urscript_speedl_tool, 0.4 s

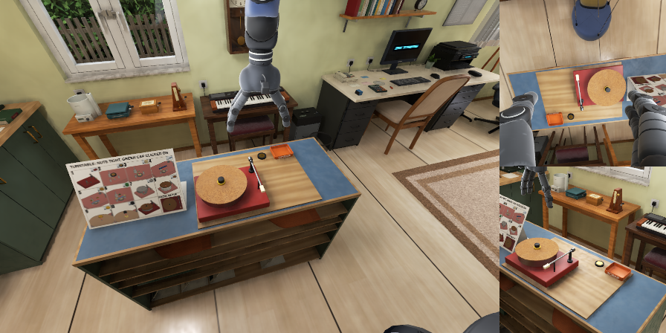R 25 346 555, -1 100 0, -100 -1 -8, 152, tips 0 -92 177, 15 90 178, -15 90 178. Base. Head -4 44. Camera 1682, -1 70 72, 100 1 0

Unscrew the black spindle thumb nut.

speedl(in_tool([-0.013, 0.026, 0.005, 0.02, 0.01, 0.00]), a=5)
rq_move(0)
set_thumb([0.000, 0.000, 0.000])
set_index([0.000, 0.000, 0.000])
set_middle([0.000, 0.000, 0.000])
set_base([0.060, 0.142, 0.057])
set_head([0.00, 0.00])
